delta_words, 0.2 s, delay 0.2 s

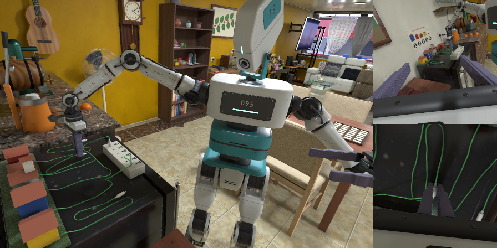R -462 563 811, 2 100 -9, -72 8 69, 11. L 384 300 450, -97 7 21, 22 15 96, 128. Base. Camera 590, 3 42 91, 100 -7 0

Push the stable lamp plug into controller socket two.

R left 2 up 45 near 17 tipnear 14 ccw 7 tipleft 6 close 11 L right 0 B500500500
